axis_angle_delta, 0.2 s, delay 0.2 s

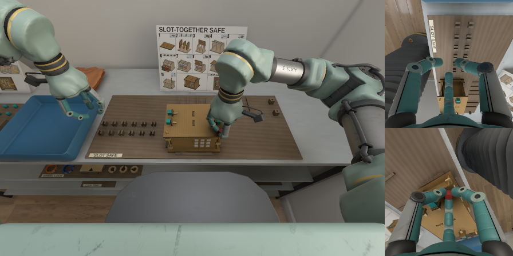R 384 -95 143, -3 0 -100, -50 86 1, 12, tips 0 -14 146, 12 7 146, -12 7 146. L 425 325 197, 0 -1 -100, 87 50 0, 29, tips 0 23 146, 19 -11 147, -20 -11 147. Base. Head 0 54. Camera 98 1 561, 58 0 -82, 0 -100 0

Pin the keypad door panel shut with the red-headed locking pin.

right position: 0.0 0.0 0.0; gripper: 2.2; thumb: 0.0 -0.5 0.0; index: 0.4 0.3 0.0; middle: -0.5 0.3 0.0
left position: 0.0 0.0 0.0; gripper: 2.9; thumb: 0.0 0.0 0.0; index: 0.0 0.0 0.0; middle: 0.0 0.0 0.0
base: 0.0 0.0 0.0
